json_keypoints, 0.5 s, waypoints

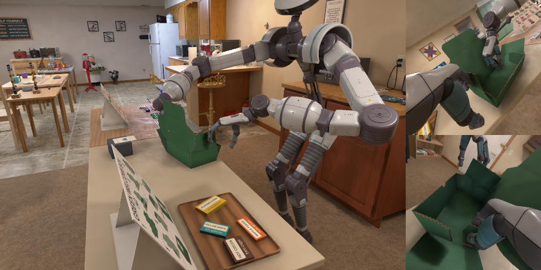R 775 -77 38, 1 0 -100, -7 100 0, 0, tips 25 46 153, 31 66 154, 6 59 150. L 608 150 115, 29 -10 -95, -90 31 -31, 84, tips 21 -6 153, 30 -111 154, 6 -110 154. Base. Camera 1126 1207 586, -35 -87 -35, -93 38 -2
{"right": {"points": [774.1, -77.8, 158.1, 776.0, -87.3, 38.1, 774.5, -67.4, 38.2], "thumb": [25.0, 46.5, 152.8], "index": [30.9, 66.4, 153.6], "middle": [6.4, 59.3, 150.0]}, "left": {"points": [572.9, 161.7, 229.0, 561.2, 165.6, 98.9, 654.6, 133.8, 130.8], "thumb": [21.1, -6.4, 153.4], "index": [29.7, -110.8, 154.3], "middle": [5.7, -110.2, 154.4]}, "base": [0.0, 0.0, 0.000]}

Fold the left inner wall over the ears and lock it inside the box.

{"right": {"points": [775.1, -76.3, 144.3, 775.9, -86.0, 24.3, 774.2, -66.1, 24.4], "thumb": [24.7, 76.2, 140.4], "index": [29.2, 49.3, 146.1], "middle": [6.6, 57.3, 149.0]}, "left": {"points": [564.3, 129.0, 221.3, 552.5, 129.8, 89.1, 658.9, 129.9, 128.3], "thumb": [21.1, -1.6, 153.4], "index": [30.5, -118.5, 154.4], "middle": [5.7, -114.1, 154.4]}}
